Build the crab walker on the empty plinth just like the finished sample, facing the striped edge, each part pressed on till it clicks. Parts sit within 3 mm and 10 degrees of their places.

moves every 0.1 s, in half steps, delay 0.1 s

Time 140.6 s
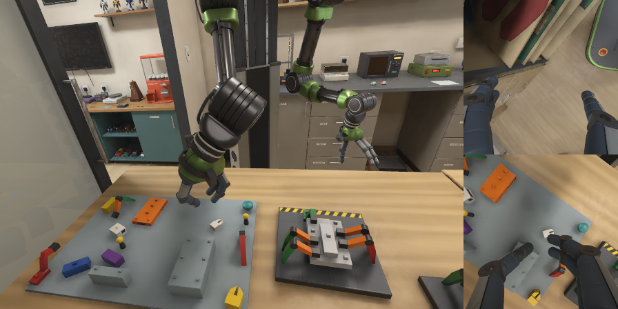C529 R478583348488595530588496547022t500480645i512519647m488519647e497562419 L621629448519591462460542581126t500575645i512426647m488426647e579564532

R340500554491560511500
R342500554493560510500
R342502554496560509500
R340504554499560506500
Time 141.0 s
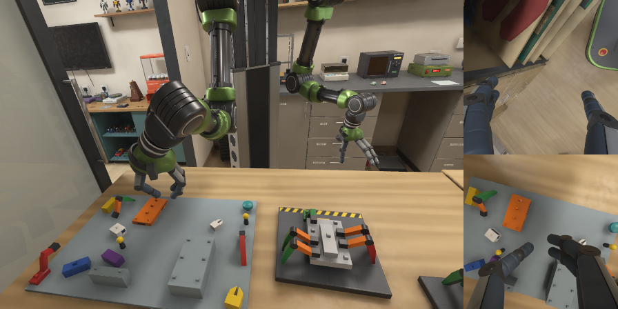C529 R453583356493596528599502517022t500480645i512519647m488519647e489563422 L621629448519591462460542581126t500575645i512426647m488426647e579564532

R340508554502560505500
R340514554506560502500
R344524551509558499500
R362536543525550487500
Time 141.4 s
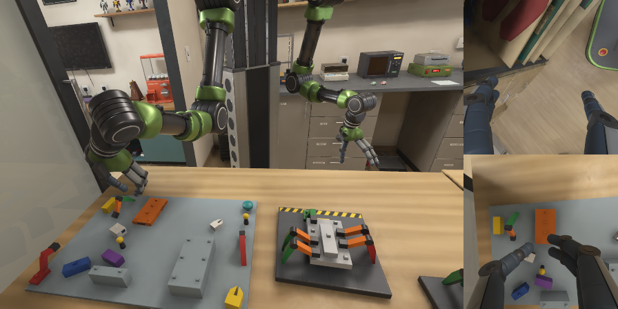C529 R428585365502595531599504484022t500480645i512519647m488519647e480561420 L621629448519591462460542581126t500575645i512426647m488426647e579564532

R387544535540540472500
R425548522545526465500
R457548514541516465500
R482544507527508477500
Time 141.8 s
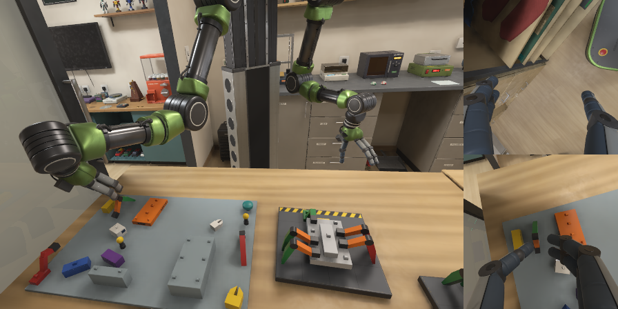C529 R411592370522586547593496463022t500480645i512519647m488519647e465552410 L621629448519591462460542581126t500575645i512426647m488426647e579564532

R495538507
R500526504
R502516505
hold
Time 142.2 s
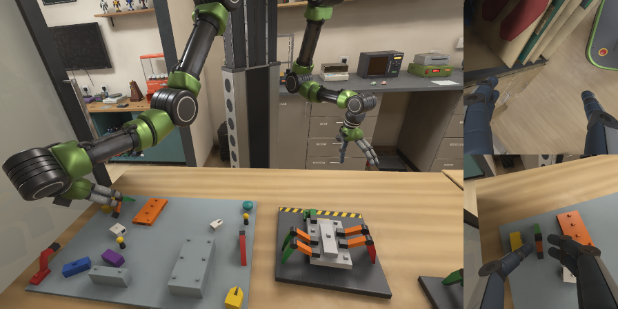C529 R410597370530579553591492460022t500480645i512519647m488519647e459546404 L621629448519591463460542581126t500575645i512426647m488426647e579564532

hold
hold
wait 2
R501498503
hold
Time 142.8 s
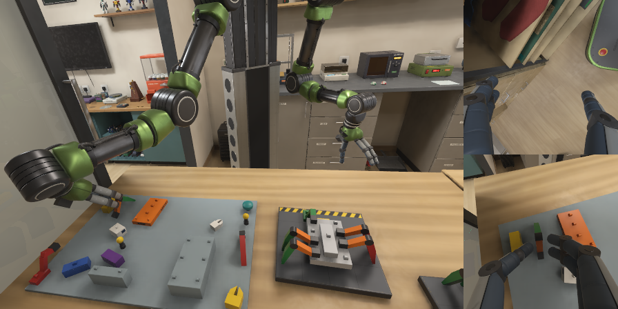C529 R410598370530579553591492460022t500480645i512519647m488519647e459546405 L621629448519591463460542581126t500575645i512426647m488426647e579564532

hold
R500514500500498500500
R498530499
R498542499501498498500
R498544499t500504500i500495500m500496500
R499538502t500505500m500495500
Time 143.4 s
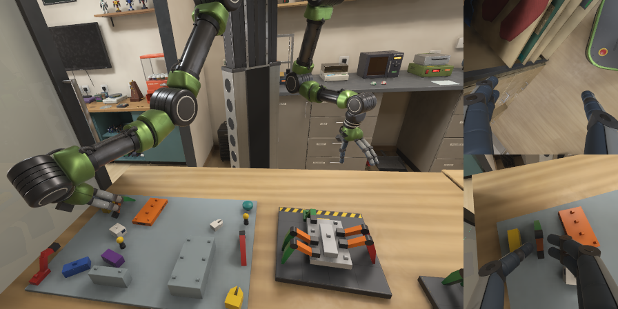C529 R410602370530579554592492461022t500480645i512519647m488519647e458545404 L621629448519591463460542581126t500575645i512426647m488426647e579564532

R501530503t500505500i500494500m500495500
R501518503t500505500i500494500m500495500
Rt500505500i500494500m500495500
Rt500501500i500499500m500495500
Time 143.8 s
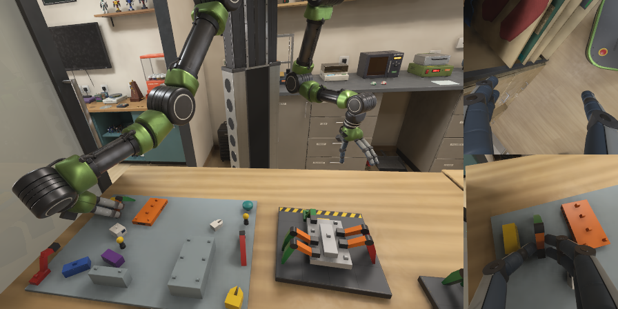C529 R410607370530578554592491461011t500485646i512513647m488514647e458544402 L621629448519591463460542581126t500575645i512426647m488426647e579564532

Rt500507497i500494497m500495498
Rt500520490i500483492m500485493
Rt500531480i500474486m500476486
Rt500533478i500473485m500474485
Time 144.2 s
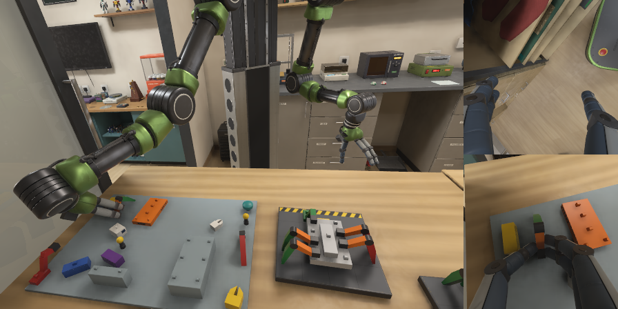C529 R410608370530579554592491461007t500488645i512511647m488512646e457544402 L621629448519591463460542581126t500575645i512426647m488426647e579564532

Rt500532480i500473485
R501492503t500530481i500472485m500473486
R501486503m500473485
R501472503
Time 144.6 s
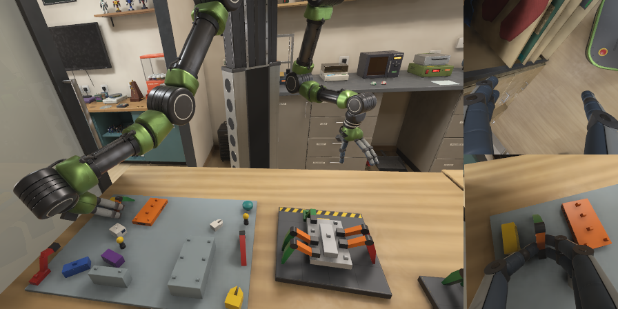C529 R410608370530579554592491461005t500489644i512511646m488512646e458544402 L621629448519591463460542581126t500575645i512426647m488426647e579564532

R501462503
R501468503
R501480503
R501490503
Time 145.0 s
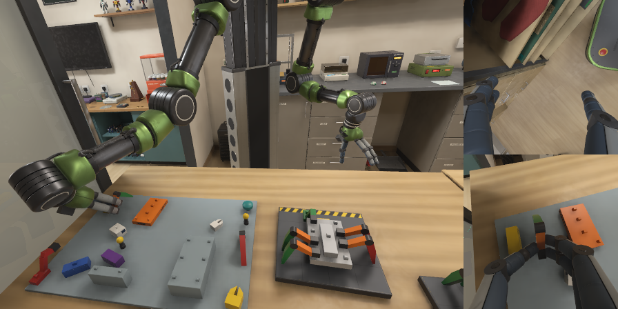C529 R410603370530579554592491461005t500489644i512511646m488512646e458545403 L621629448519591463460542581126t500575645i512426647m488426647e579564532

hold
hold
hold
R503476503493498506500
R508456501486498512500
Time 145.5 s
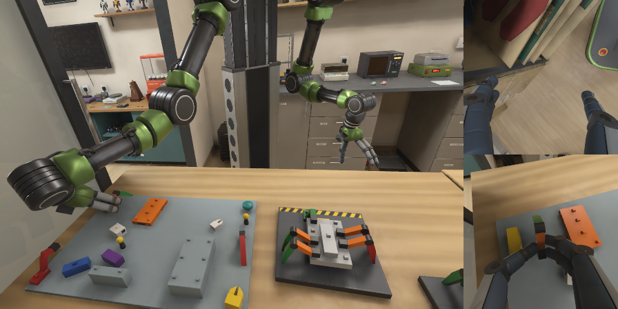C529 R410603370530579554592491461005t500489644i512511646m488512646e458545403 L621629448519591463460542581126t500575645i512426647m488426647e579564532

R527442498475492522500
R547438496464484533500
R577440492462474534500
R612446482467460525500
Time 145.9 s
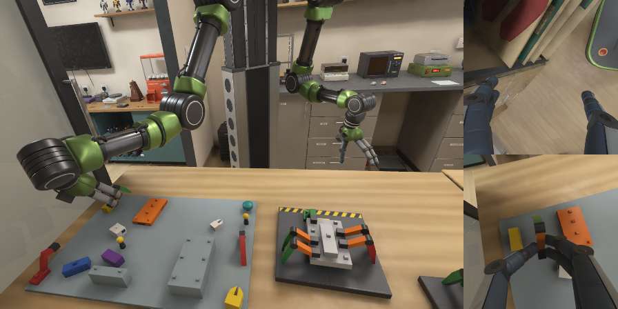C529 R412596369520587546594497465005t500489644i512511646m488512646e465552410 L621629448519591463460542581126t500575645i512426647m488426647e579564532

R640454473477450514500
R658468467486442507500
R665478466491440501500
R667486465496438498500
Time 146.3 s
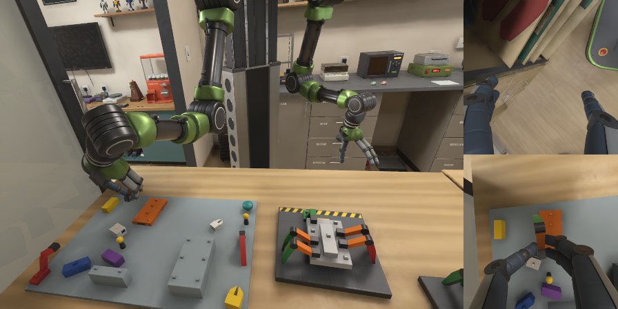C529 R431588364500594534599504489005t500489644i512511646m488512646e480561420 L621629448519591463459542581126t500575645i512426647m488426647e579564532

R667490465501438494500
R666494462503438493500
R666496462505438489500t500529482i500472484m500472484
R666498462507438488500
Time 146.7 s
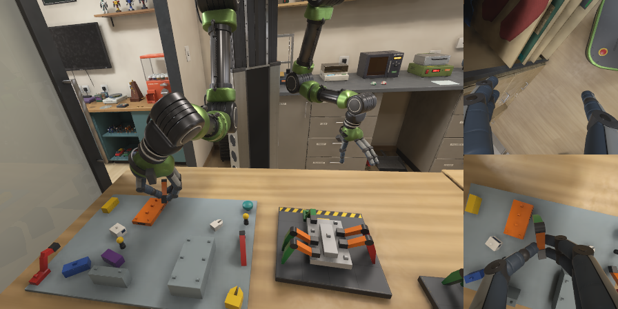C529 R457587358490595531597503522005t500489644i512511646m488512646e490564425 L621629448519591463460542581126t500575645i512426647m488426647e579564532

R666500462509438489500
R667500460509438489500
R667500460507438488500
R668500463505438487500
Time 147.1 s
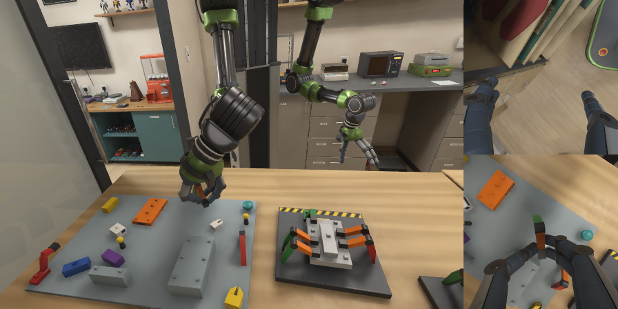C529 R482587352484594531585497553005t500489644i512511646m488512646e497564424 L621629448519591463460542581126t500575645i512426647m488426647e579564532

R668500463501438487500
R668502463497438486500
R666504462496438485500
R666508462494438484500
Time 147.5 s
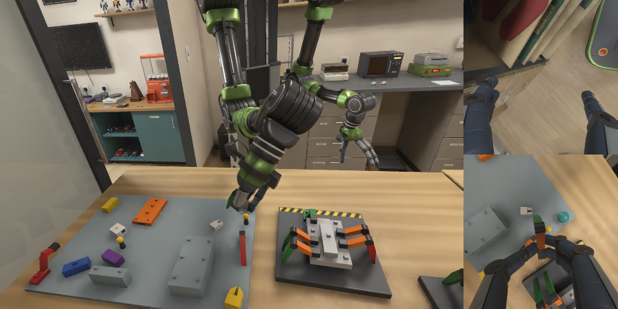C529 R508587345480594527562491578005t500489644i512511646m488512646e505562421 L621629448519591463460542581126t500575645i512426647m488426647e579564532

R649516466494446484500
R622528474495456487500
R581534483496470490500
R545538491
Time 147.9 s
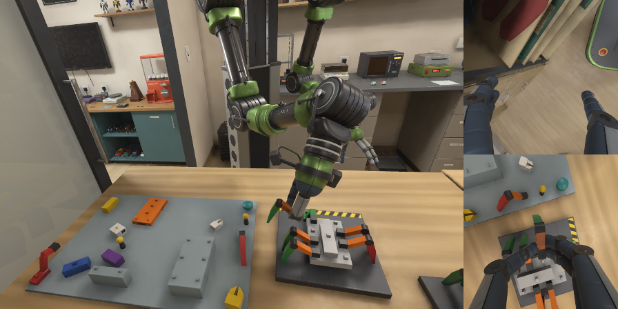C529 R532589339480596518535490593005t500489644i512511646m488512646e512560419 L621629448519591463460542581126t500575645i512426647m488426647e579564532

R519532497
R506524501
hold
hold
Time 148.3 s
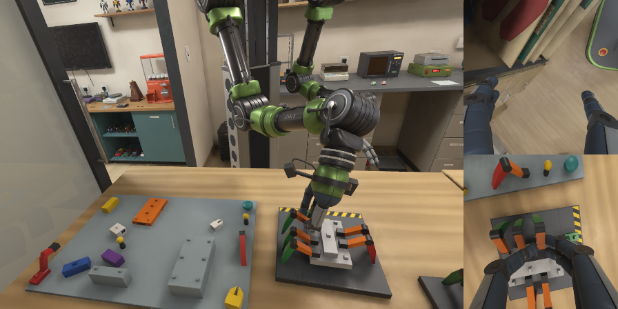C529 R538595338481597516528490596005t500489644i512511646m488512646e513560420 L621629448519591462460542581126t500575645i512426647m488426647e579564532

R499502502
hold
hold
hold
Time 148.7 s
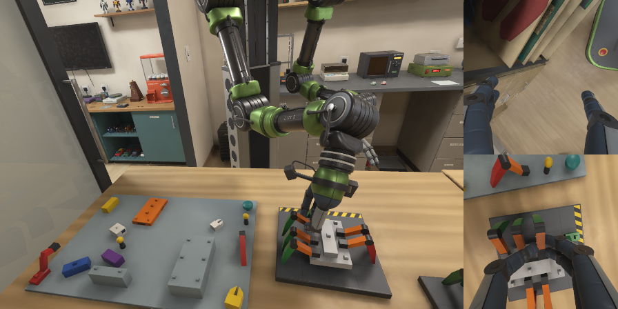C529 R538596338482597516528490596005t500489644i512511646m488512646e513560420 L621629448519591462459542581126t500575645i512426647m488426647e579564532

hold
Rt500529483i500471484
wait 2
R498498499
R497500497502500501500
R497502497
R499504497
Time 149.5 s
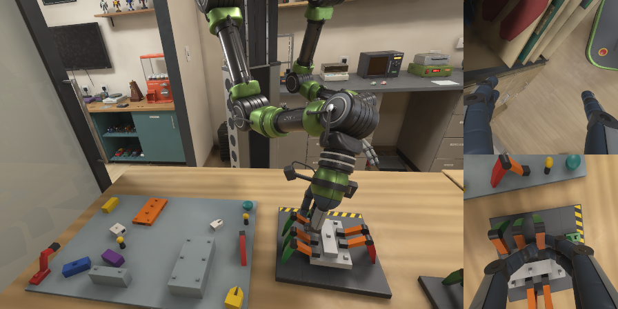C529 R537596338481597516528490595005t500489644i512511646m488512646e513560420 L621629448519591462460542581126t500575645i512426647m488426647e579564532

R500506500
R501508503
R501508503
R499508502
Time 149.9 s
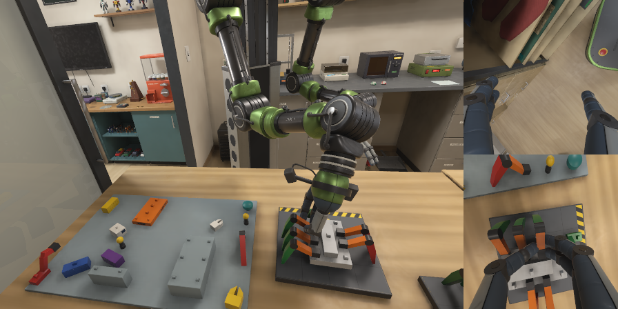C529 R538597337481597516528489595005t500489644i512511646m488512646e513560419 L621629448519591462460542581126t500575645i512426647m488426647e579564532

hold
hold
hold
hold
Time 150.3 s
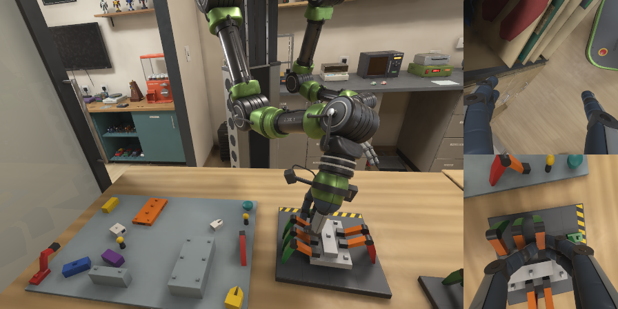C529 R538597337481597516528489595005t500489644i512511646m488512646e513560419 L621629448519591462460542581126t500575645i512426647m488426647e579564532

R499500502
R500500500
R501500498
Rt500528484m500471484
R502502501
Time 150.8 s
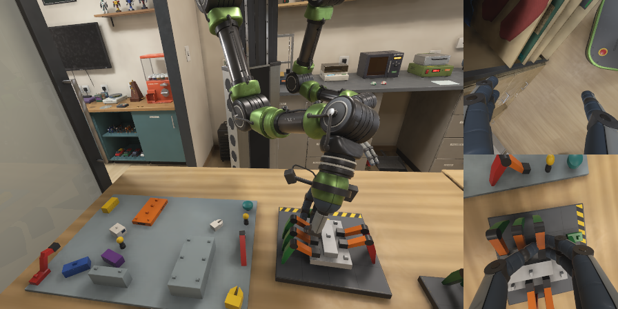C529 R538597337481597516528489595005t500489644i512511646m488512646e513560419 L621629448519591462460542581126t500575645i512426647m488426647e579564532

R501502503
R500502504
R498502506
R496502505
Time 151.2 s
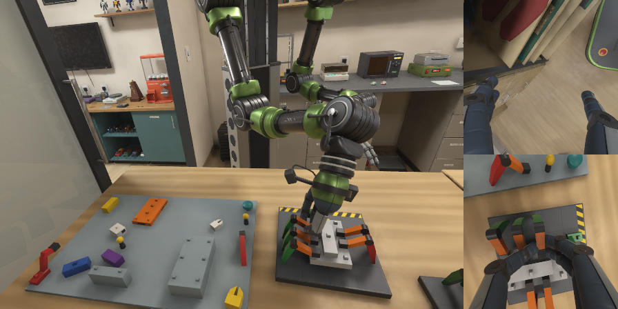C529 R538597337481597516528489595005t500489644i512511646m488512646e513560419 L621629448519591462460542581126t500575645i512426647m488426647e579564532

R495502502
hold
R496500498
R497500497
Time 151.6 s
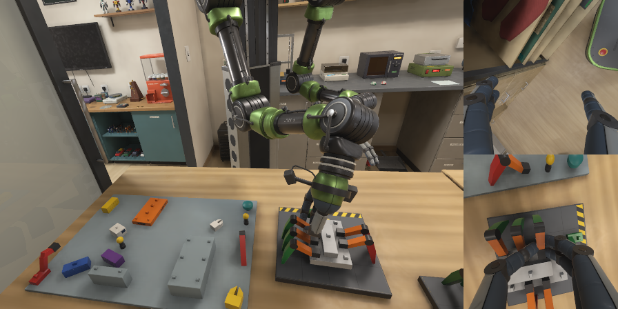C529 R538598338481597516528489595005t500489644i512511646m488511646e513560420 L621629448519591463459542581126t500575645i512426647m488426647e579564532

R500500496
R502500496
R501500498
R500502500
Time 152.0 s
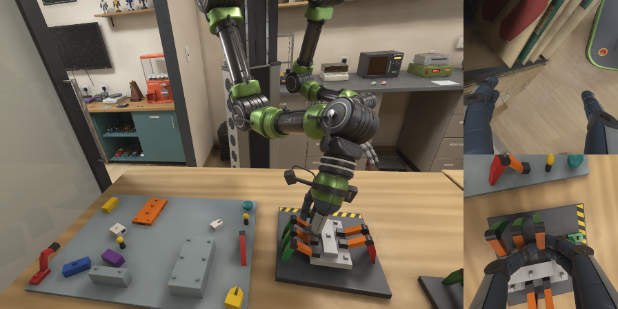C529 R538598337481597516528489595005t500489644i512511646m488512646e513560419 L621629448519591462459542581126t500575645i512426647m488426647e579564532

R499502502
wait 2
Rt500522489i500477488m500477488
R499498502t500508497i500492497m500492497
Rt500499500i500501500m500501500
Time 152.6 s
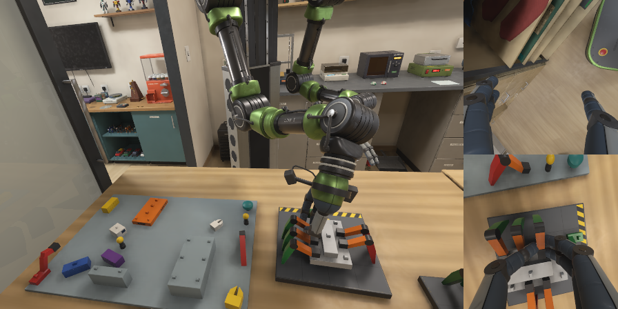C529 R538598337481597516528489595006t500489644i512511646m488512646e513560420 L621629448519591462460542581126t500575645i512426647m488426647e579564532

Rt500498500i500502500m500502500
R498498499t500497500i500503500m500503500
R498496499502500501500t500497500m500503500
R500490500505500504500t500496500m500503500
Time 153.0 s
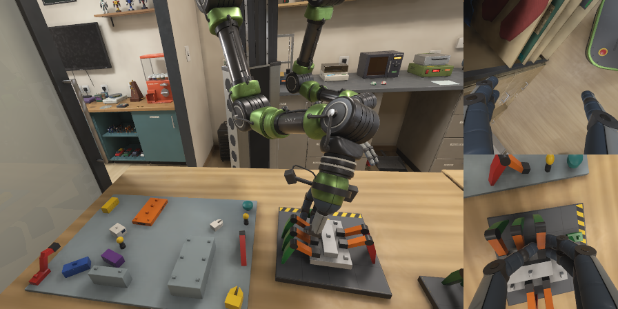C529 R538598337481597516528489595009t500488644i512514647m488513646e513560420 L621629448519591462459542581126t500575645i512426647m488426647e579564532

R501484498512500507500m500503500
R502480496519500512500t500496501m500503501
R502478494526500515500t500499502i500495500m500497501
R504482495526500515500t500501502i500494500
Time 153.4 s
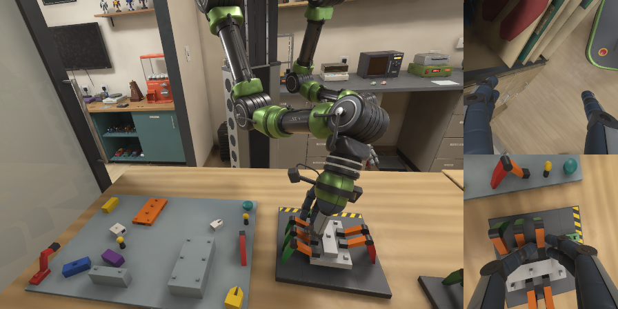C529 R538595337477595523528484595015t500484644i512515647m488516646e515558416 L621629448519591462460542581126t500575645i512426647m488426647e579564532

R503486497522500514500t500503501m500495500
R503494499516500509500t500505500m500495499
R502500501t500506498i500495498m500494498
R499508502t500518492i500486494m500485494
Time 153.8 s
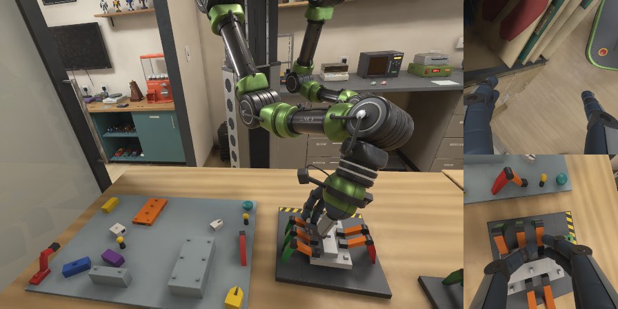C529 R538594337471589534530475592006t500487645i512509647m488511647e519553409 L621629448519591463460542581126t500575645i512426647m488426647e579564532

R499512502t500503499i500497499m500498499
R497518503t500508496i500493497m500494497
R495524502t500494503i500506502m500503501
R494526504t500495503i500506502m500503502
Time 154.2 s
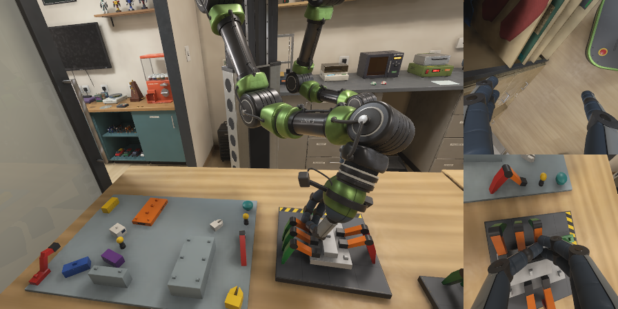C529 R538595337470589535530474592000t500495642i512504644m488507645e519553409 L621629448519591462459542581126t500575645i512426647m488426647e579564532

R492530503i500507503m500504502
Rt500493504i500507504m500504503
R491530505t500491504i500507504
Rt500489505i500508504
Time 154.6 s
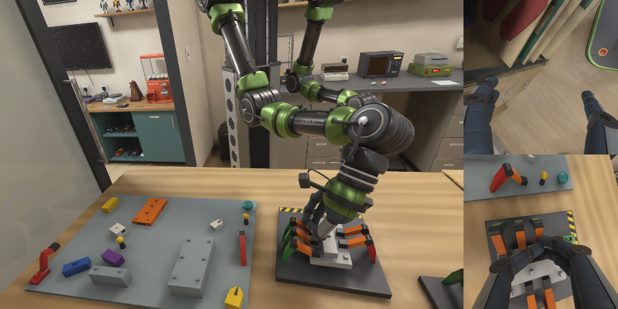C529 R538596336470589534530475592000t500496642i512506644m488508645e519552408 L621629449519591462459542581126t500575645i512426647m488426647e579564532

Rt500488505i500509505m500504503
Rt500486506
R492530508500500500500t500485506i500510505
Rt500484506i500511505m500504503
Rt500482506m500505503
R492528508t500481507i500512506
R494518504t500480507i500513506m500505504
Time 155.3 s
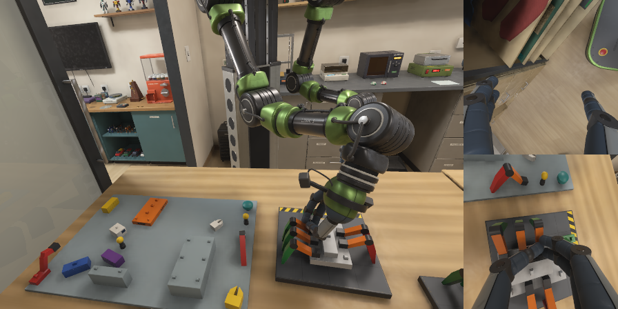C529 R539596336470589534530475592000t500496643i512506645m488508646e520553408 L621629449519591462459542581126t500575645i512426647m488426647e579564532

R495504502t500476507i500516506m500508504
R497492503t500475506i500516505m500509503
R493480501499502497500t500473506i500501499m500511503
R478460501493516486500t500467504i500500497m500508499
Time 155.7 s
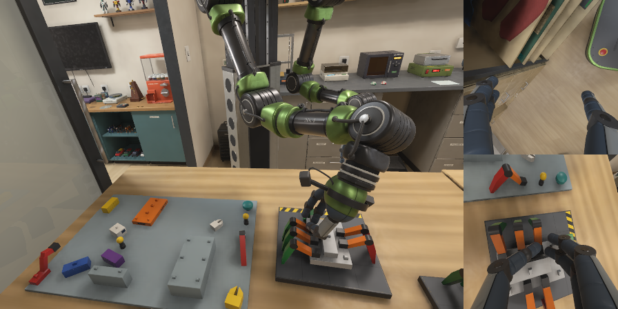C529 R539595337470589534530475592017t500484647i512521650m488514649e520553409 L621629448519591462459542581126t500575645i512426647m488426647e579564532

R461442505485534474500t500486500i500499497m500504498
R441442505475552461500m500501498
R429464513471562455500t500501499i500500499
R426480514464568452500t500510498
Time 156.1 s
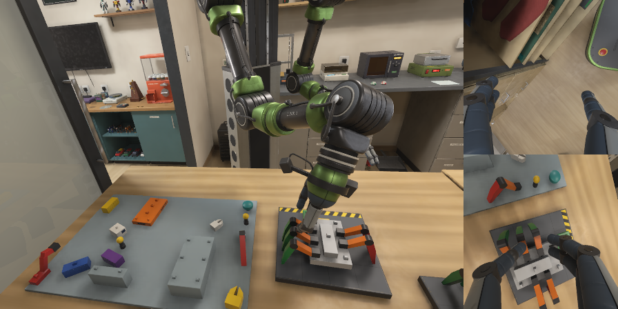C529 R533588337489595530543477587034t500468648i512519647m488519647e515555411 L621629448519591462460542581126t500575645i512426647m488426647e579564532

R428490517459570454500t500512498
R429494520454570459500
R429496520451570462500
R430498520447572466500
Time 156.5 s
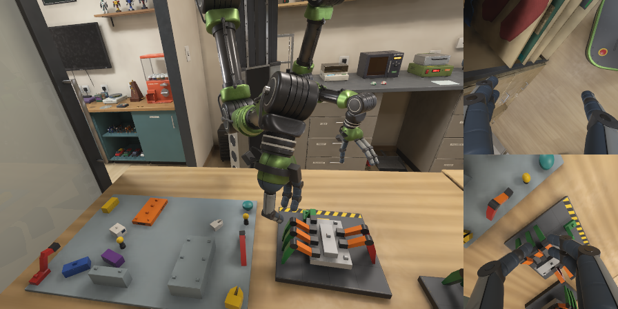C529 R523587339520598506568481571022t500479646i512518647m488519647e504562422 L621629448519591462460542581126t500575645i512426647m488426647e579564532

R430500520445572470500
R432502521440572477500
R433506519439572480500
R435512520437570489500
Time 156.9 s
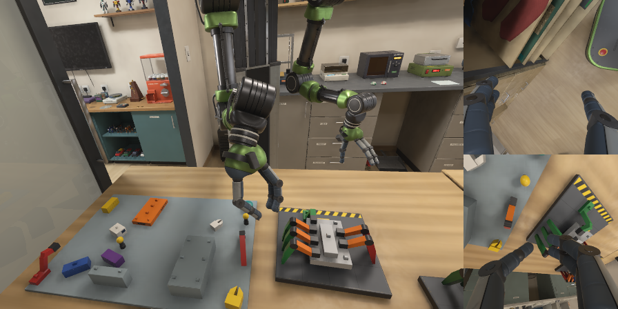C529 R512587341530590467588487545022t500480646i512518647m488519647e497568442 L621629448519591462460542581126t500575645i512426647m488426647e579564532

R439518520439568491500
R450532516449556498500
R464546513461542499500
R477550508476526501500
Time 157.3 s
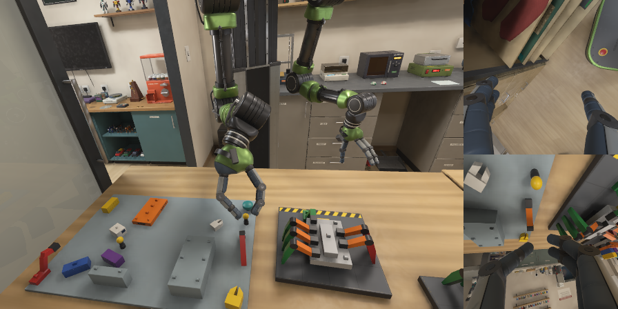C529 R503590343516573433599492515022t500480646i512518647m488519647e493569462 L621629448519591462460542581126t500575645i512426647m488426647e579564532

R490544504
R495532502
R497520501
R499510502
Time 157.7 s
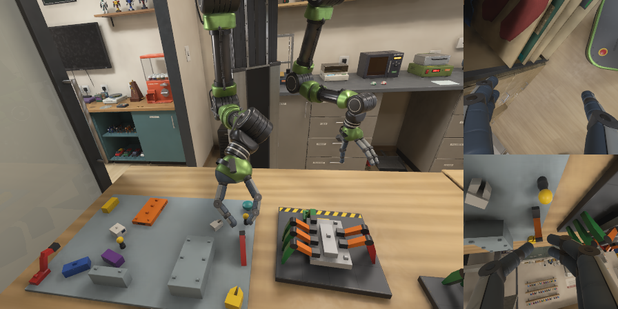C529 R501596343510568427600493507022t500480646i512518647m488519647e491568468 L621629448519591462460542581126t500575645i512426647m488426647e579564532

hold
hold
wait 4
R499514502
R499530502498498499500
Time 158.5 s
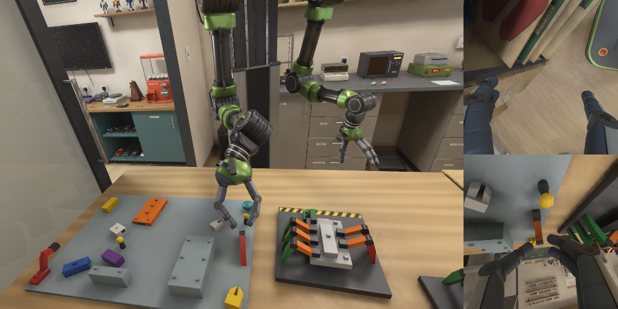C529 R501597343510568427600493507022t500480646i512518647m488519647e491568468 L621629448519591462460542581126t500575645i512426647m488426647e579564532

R497544501
R497546501t500504500i500495500m500494500
R499538502t500505500
R499528502t500505500i500495500m500494500
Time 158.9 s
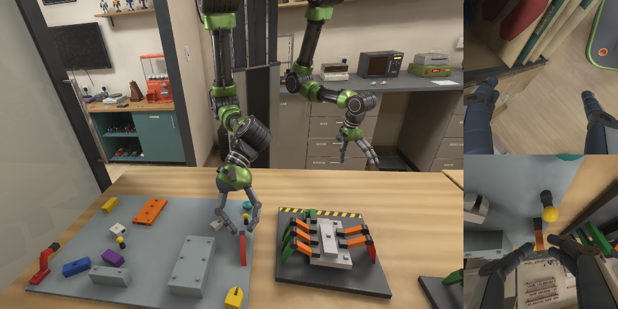C529 R501603343511567427599493508020t500481646i512518647m488518647e491568469 L621629448519591462460542581126t500575645i512426647m488426647e579564532

R498518504t500505500i500494500m500493499
R499510502t500505500i500494500m500493500
Rt500501500i500499500m500498500
Rt500513494i500490495m500490495
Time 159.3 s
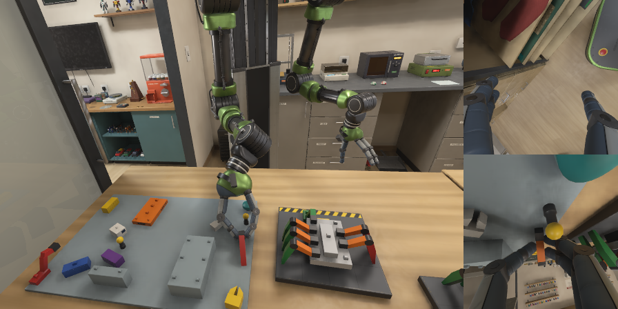C529 R501606343511567426599493508009t500486646i512512647m488511647e491568469 L621629448519591462460542581126t500575645i512426647m488426647e579564532

Rt500525485i500480489m500479488
Rt500533478i500472485m500472484
Ri500473485
Rt500531481
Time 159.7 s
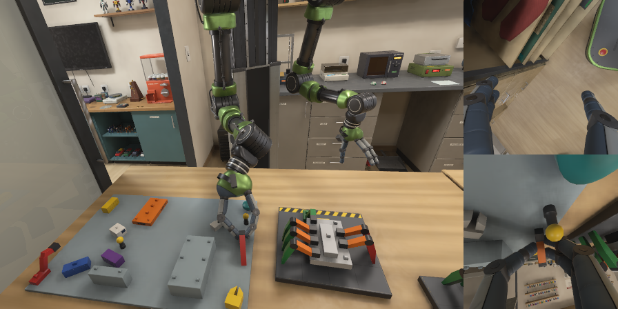C529 R501607343511567426599493508006t500488644i512511646m488511646e491568469 L621629448519591462460542581126t500575645i512426647m488426647e579564532

R499494502t500530481
R499488502
R499474502
R499464502
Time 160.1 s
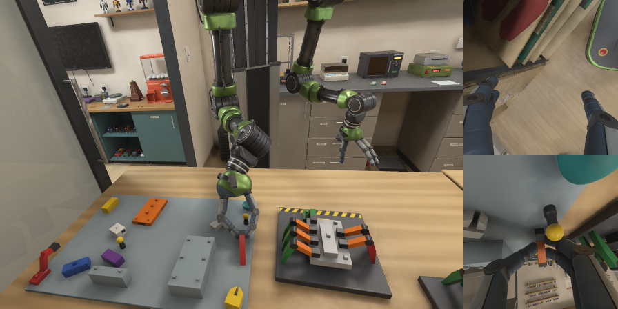C529 R501606343511567427599493508005t500489644i512511646m488511647e491568469 L621629448519591462460542581126t500575645i512426647m488426647e579564532

R499468502
hold
hold
hold
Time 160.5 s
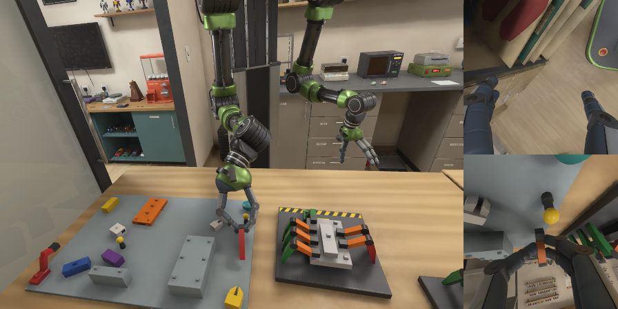C529 R501602343511567427599493508005t500489644i512511646m488511647e491568469 L621629448519591462460542581126t500575645i512426647m488426647e579564532

hold
hold
R501474503
R504446500500498500500
R514408493503490499500
